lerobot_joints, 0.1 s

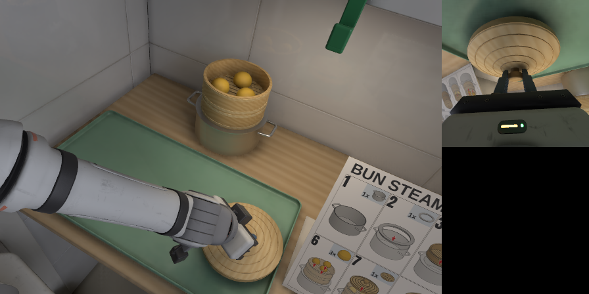R joints 35 1 132 45 14 -56, 472 -242 861, 59 -21 -78, 33 94 0, 29. Torso joints 288. Camera 145 -322 1432, 62 33 -72, 58 -80 13
{"j1.pos": 34.9, "j2.pos": 0.8, "j3.pos": 131.8, "j4.pos": 45.1, "j5.pos": 13.8, "j6.pos": -56.5, "grip.pos": 26, "t1.pos": 288.5}

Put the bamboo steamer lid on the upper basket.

{"j1.pos": 33.3, "j2.pos": -1.2, "j3.pos": 129.6, "j4.pos": 32.9, "j5.pos": 16.2, "j6.pos": -42.7, "grip.pos": 18, "t1.pos": 288.5}
